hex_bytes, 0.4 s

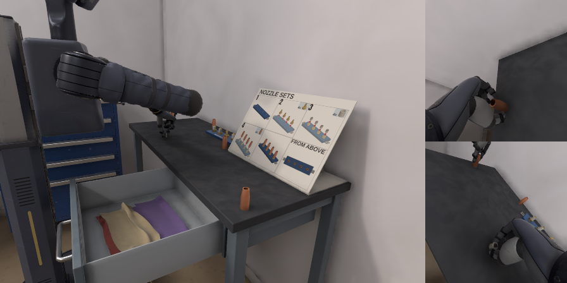R -226 329 1168, 0 100 0, 57 0 82, 3, tips 15 34 124, 16 60 125, 7 44 63, -10 41 57, -22 41 52. L -252 311 1550, 1 100 0, -55 1 -84, 20, tips 15 -22 124, 15 -72 125, 7 -43 74, -10 -41 66, -21 -40 59. Base. Camera 1147, 1 30 96, 100 -3 0

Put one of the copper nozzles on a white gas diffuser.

7A882C69480480C81CFFF80080080080080080080180E7F37FF80D7F37FD8097F4800800800800800800C9E800800800800800800800800800800800800800800800800800800
